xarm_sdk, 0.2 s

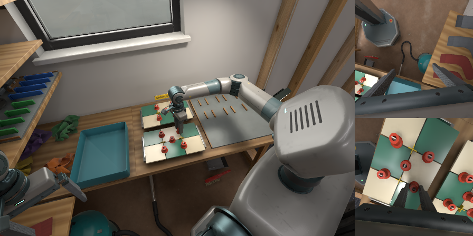R 605 -114 69, 0 0 -100, 98 -21 0, 35. L 435 479 315, 0 0 -100, 0 100 0, 128. Base. Camera 88 289 817, 56 -43 -70, -65 -75 -6
right.set_servo_cartesian([605.5, -114.2, 69.2, 179.8, 0.0, 78.1])
right.set_gripper_position(229)
left.set_servo_cartesian([434.9, 479.3, 314.9, -180.0, -0.1, 179.9])
left.set_gripper_position(850)
base.move(0.0, 0.0, 0.0)

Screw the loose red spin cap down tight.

right.set_servo_cartesian([605.6, -114.1, 69.4, 179.8, 0.0, 78.2])
right.set_gripper_position(156)
left.set_servo_cartesian([434.9, 479.4, 314.9, -180.0, -0.1, 179.9])
